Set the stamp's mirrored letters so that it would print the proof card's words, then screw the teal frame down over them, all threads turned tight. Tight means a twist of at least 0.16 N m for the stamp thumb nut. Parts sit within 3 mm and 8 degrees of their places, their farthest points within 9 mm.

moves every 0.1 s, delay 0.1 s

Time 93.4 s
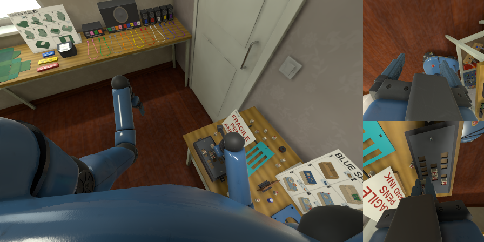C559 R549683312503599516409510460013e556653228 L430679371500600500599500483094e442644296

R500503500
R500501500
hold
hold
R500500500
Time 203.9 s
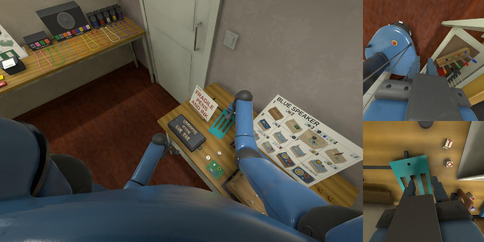C559 R580699371505600507578500437046e563637288 L472726322500600500551500586020e445653248

R500514501
R501508501
R502502502
R502500502
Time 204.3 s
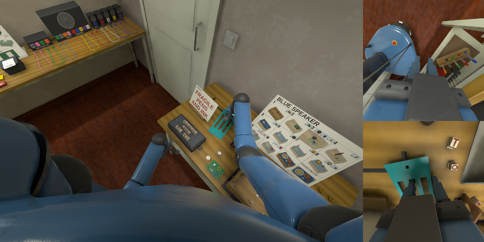C559 R580704372506600506578499437046e563636290 L472726322500600500551500586020e445653248

hold
hold
R500499500500500500494
hold
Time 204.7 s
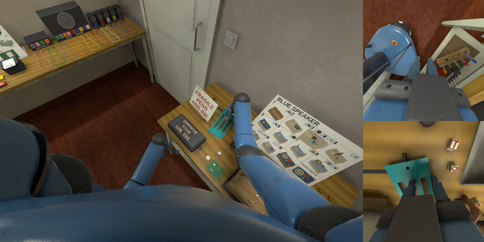C559 R580704372506600506578499437046e564636290 L472726322500600500551500586020e445653248

hold
hold
hold
R500500500500500500494
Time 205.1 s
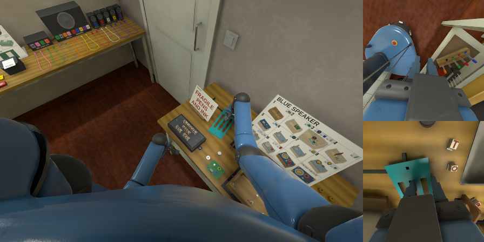C559 R580704372506600506578499437040e563636290 L472726322500600500551500586020e445653248

hold
hold
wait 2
R500493500
R500484499500499500500
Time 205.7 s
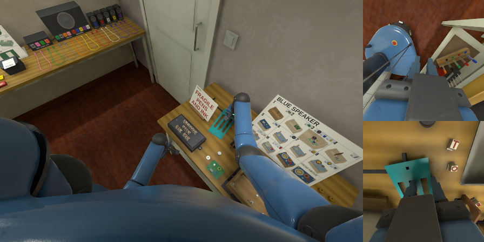C559 R580703372506600506578499438040e563636290 L472726322500600500551500586020e445653248

R497474494500497500500
R494468486500495500500
R487468471499491501500
R479471457499486501500
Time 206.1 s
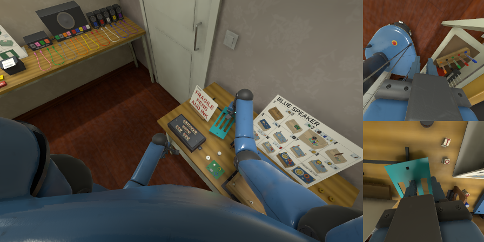C559 R577690365505600507583499445040e562641282 L472726321500600500551500586020e445653247

R472476450498483500500
R465479452498481500500
R455484465499478501500
R446491481499476501500
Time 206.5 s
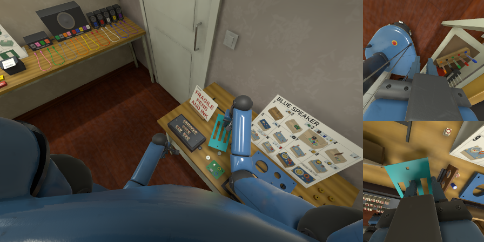C559 R565681347504600507594499467040e558647269 L472726322500600500551500586020e445653248

R441501499497474500500
R440510514496471500500
R441514521496469500500
R441514523497467500500
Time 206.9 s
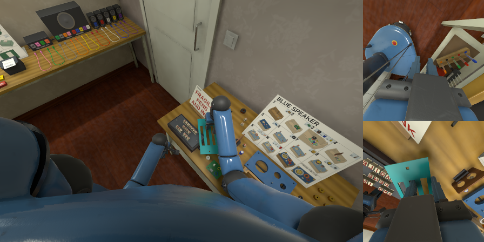C559 R539683348502600504600498508040e551647269 L472726322500600500551500586020e445653248

R442509523499468500500
R443503522499471500500
R450498520499476500500
R460496518500481500500
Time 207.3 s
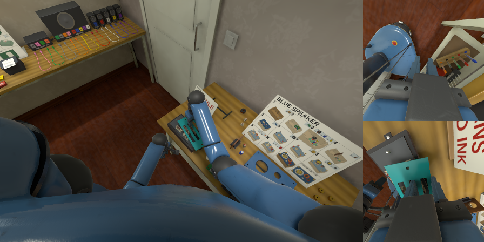C559 R514686358502600502585497552040e540641281 L472726322500600500551500586020e445653248

R475501513500488500500
R487505506500494501500
R495505502
R499502501500499500500
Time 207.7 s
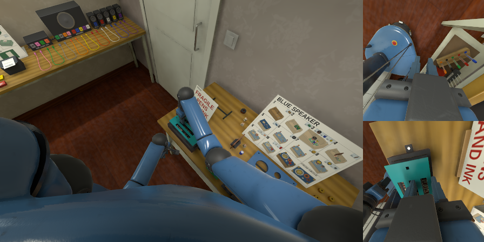C559 R505688363501600502576498565040e534635288 L472726322500600500551500586020e445653247

hold
hold
hold
R501500498499501500500
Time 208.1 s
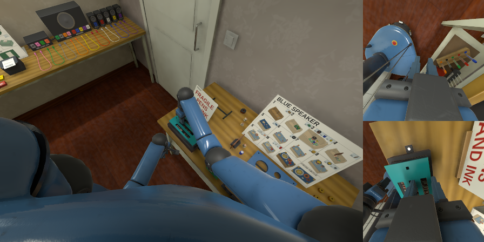C559 R505688363501600502576497565040e534635288 L473726322500600500551500586020e446653247

R502500498
R501502499499501500500
R500504499
R500505499
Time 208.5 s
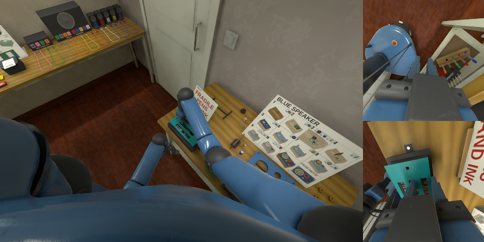C559 R505689363501600501577498564040e534635288 L472726322500600500551500586020e445653248

R500504500
R500503500
R500503500
R501503499
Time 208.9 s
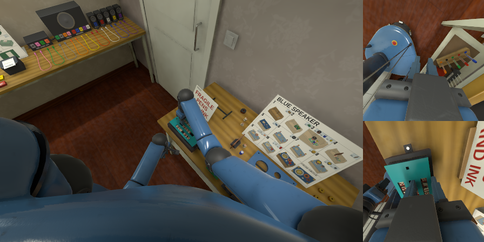C559 R505691363501600501577498564040e534635288 L472726322500600500551500586020e445653248

R501503499
R501504498
R500504499
R501506499
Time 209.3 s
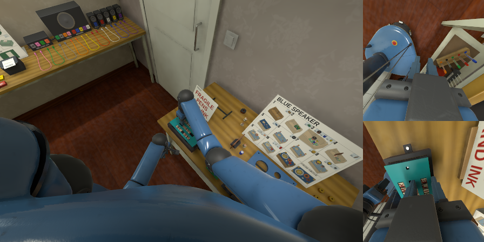C559 R505692363501600501577498564040e534635288 L472726322500600500551500586020e446653248

R501506499
R501505499
R501505499
hold
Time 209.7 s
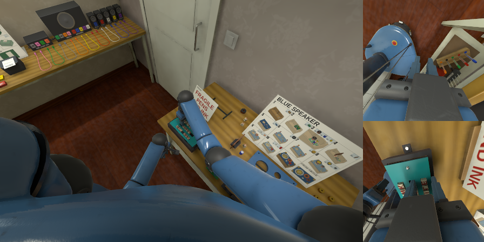C559 R505693363502600500577498564040e534635288 L473726322500600500551500586020e446653248

hold
hold
R501502498
R501500498
R501497498
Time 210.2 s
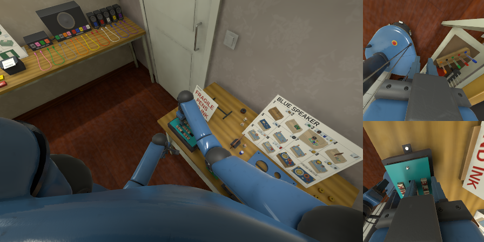C559 R505693362502600501577498564040e534635288 L473726321500600500551500586020e446653247

R501493498
R501490499
R501490499
R501490499
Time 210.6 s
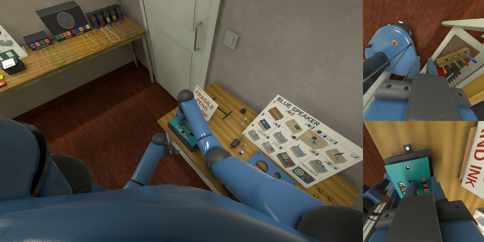C559 R505691362501600501577498564040e534635287 L473726322500600500551500586020e446653247

R500490500
R500491500
R499492500
R499494500
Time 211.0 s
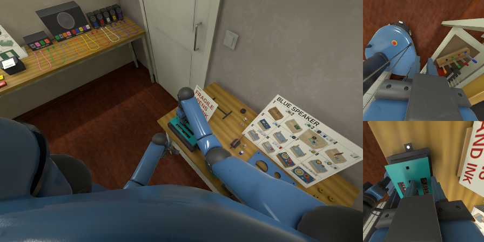C559 R505687362501600501577498564040e534635288 L472726322500600500551500586020e445653247

R500495499
hold
hold
hold
R497501498501499500500
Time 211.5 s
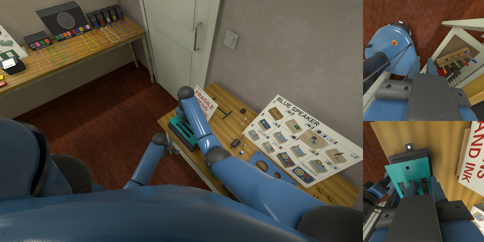C559 R505686362501600501577498564040e534635288 L472726322500600500551500586020e445653248

R494502496502499501500
R494501496502500501500
R495501496
R497501498501500500500
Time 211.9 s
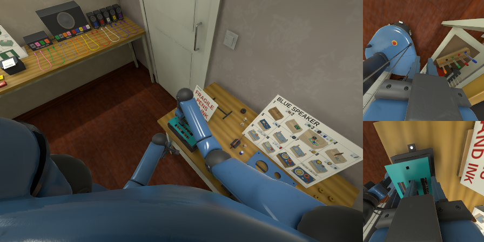C559 R503686361500600504576497565040e534636286 L472726322500600500551500586020e445653248

R498500499
hold
hold
hold
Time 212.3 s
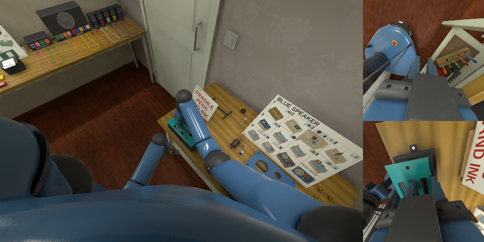C559 R502687360500600505576497565040e534637285 L472726322500600500551500586020e445653248

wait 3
R503501503501500501500
R506502505
R506502505
R505501505
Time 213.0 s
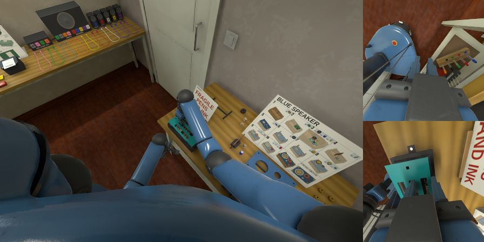C559 R504688362499600506576497564040e535637285 L472726322500600500551500586020e445653248

R502503503
R500505501
R500504500
R500503499
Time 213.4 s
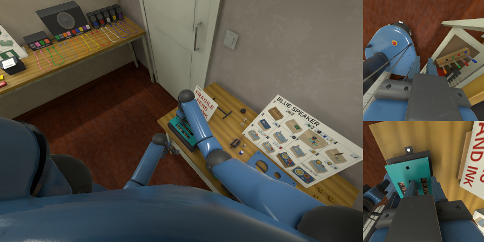C559 R505690363500600506576497565040e535637286 L472726322500600500551500586020e445653247

R500503499
R500503500
R500503500
R500503499
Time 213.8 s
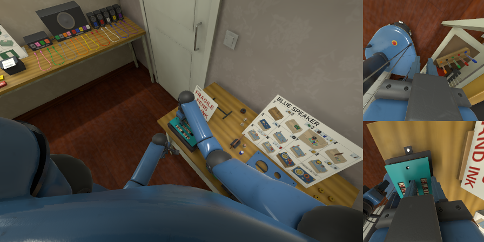C559 R505691363500600506576497565040e535637286 L472726322500600500551500586020e445653248

R500503499
R501504499
R500504500
R500504500
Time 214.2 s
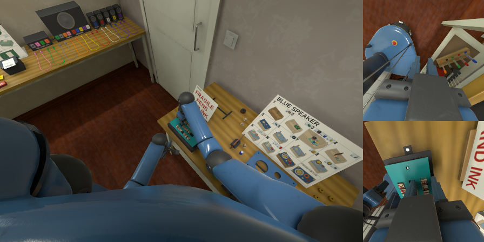C559 R505693363500600506576497565040e535637285 L472726322500600500551500586020e445653248

R500503500
R500502499
hold
hold
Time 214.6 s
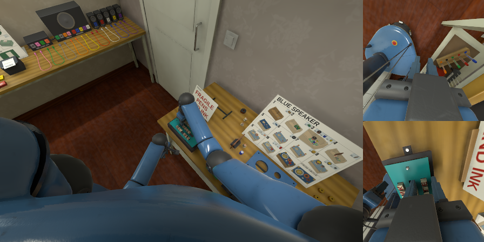C559 R505694363499600506576497564040e535637285 L472726322500600500551500586020e445653248

R500501500
hold
R500500500
R500500500500500500510
R500500500500500500506
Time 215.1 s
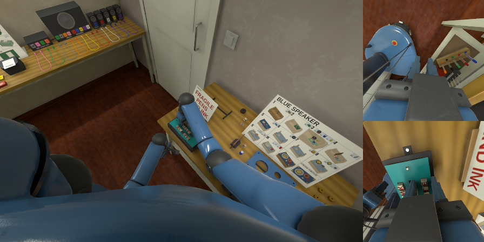C559 R505694363499600506576497564040e535637286 L472726322500600500551500586020e445653248

hold
hold
hold
hold
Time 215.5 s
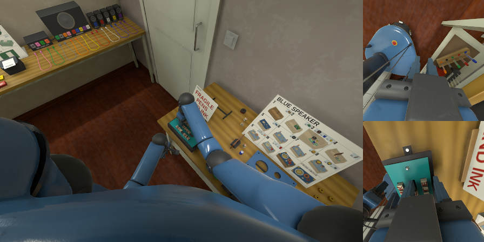C559 R505694363499600506576497565046e535637286 L472726322500600500551500586020e445653248

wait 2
R500499500 L500498500
R500494500e500494499 L500493500e500494500
R500485500e500486499 L500486500e500485500
R500478499e500481499 L500479500e500480500
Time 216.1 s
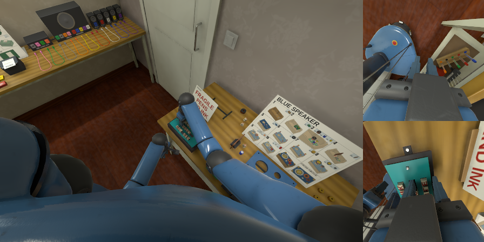C559 R505694363499600506576497565046e535637285 L472725322500600500551500586020e445653247

R501474499e500480500 L500475499e500480499
R500477500e500480500 L500477499e500480499
R500480500e500480500 L500480500e500480500
R500481500e500480500 L500481500e500480501
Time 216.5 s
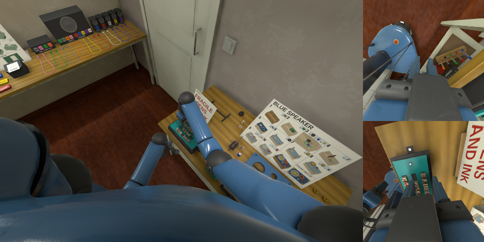C559 R505693363499600506576497564046e535637286 L472724322500600500551500586020e445653247

R500481500e500480500 L500481500e500480500
R500481500e500480500 L500481500e500480500
R500484500e500480500 L500484500e500480501
R500491500e500485499 L500490500e500485501
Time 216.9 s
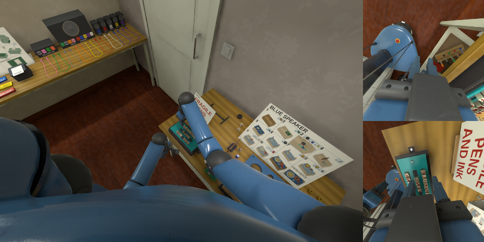C559 R505693363499600506576497565046e535637285 L472724322500600500551500586020e445653247

L500497500
hold
R500499500
hold
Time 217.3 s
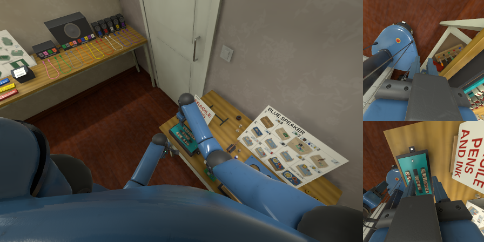C559 R505695363499600506576497565046e535637285 L472726322500600500551500586020e446653248

R500499499500500500494
R503495497
R507488494500499500500
R519486485500498500500
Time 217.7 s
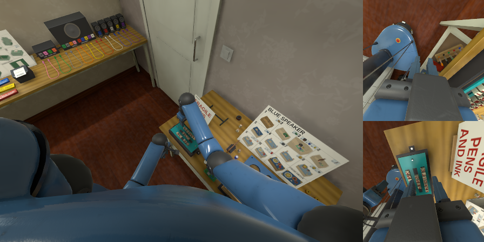C559 R506692362499600506576497565043e536638284 L472726322500600500551500586020e446653248

R534488473501497501494
R545492465501497501494
R551493462500497501500
R554495464500497500500
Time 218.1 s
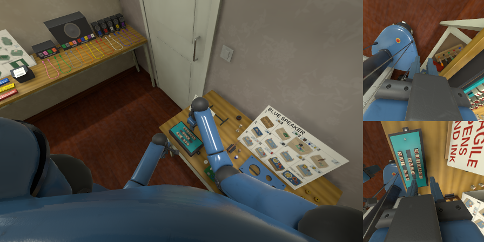C559 R524688348497600507573497568034e546647269 L472726322500600500551500586020e445653248

R556498467500498500500
R557499469500499501500
R558500471
R558502472500502500500
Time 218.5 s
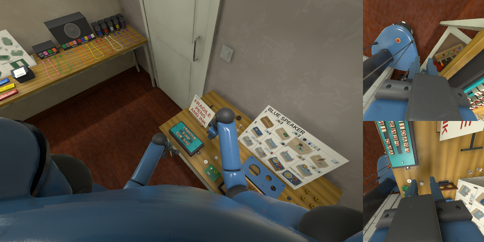C559 R546687336496600508572498570034e553651256 L472726322500600500551500586020e446653248

R558503471500504500500
R557502469501507501500
R556502466501510501500
R553501463501513500500
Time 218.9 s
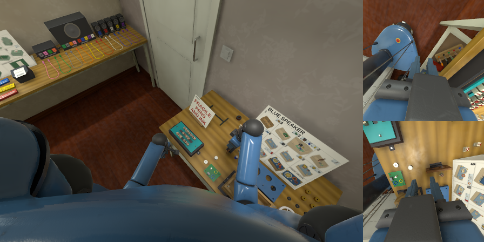C559 R571688322494599510577498564034e556653244 L472726322500600500551500586020e445653248

R550500459501515500500
R547500455500517500500
R544499452500519501500
R542497450501518501500
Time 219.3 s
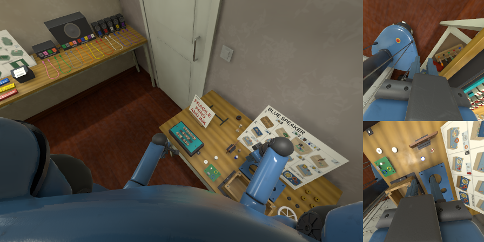C559 R593688304496599512590499544034e553653235 L472726322500600500551500586020e445653248

R541496449501516500500
R541496450501514500500
R542497451501511500500
R546497455501506499500
